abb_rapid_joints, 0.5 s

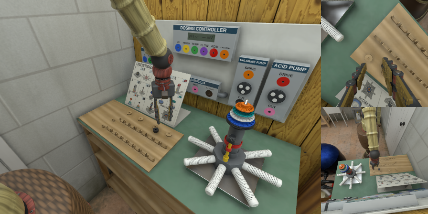R joints 9 23 35 84 -1 38 -42, 616 -94 131, 0 -1 -100, -56 83 -1, 42. Torso joints 289. Base. Camera 112 -348 571, 73 39 -56, 45 -89 -3
MoveAbsJ [8.9,22.8,35.1,83.6,-0.9,38.3,-42.0], vmax, fine, tool0;
g_MoveTo 41.8;
Set_torso [289.2];
Set_base [0.0,0.0,0.0];

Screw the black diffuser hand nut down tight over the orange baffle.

MoveAbsJ [3.5,27.6,37.3,81.6,0.2,32.7,-50.9], vmax, fine, tool0;
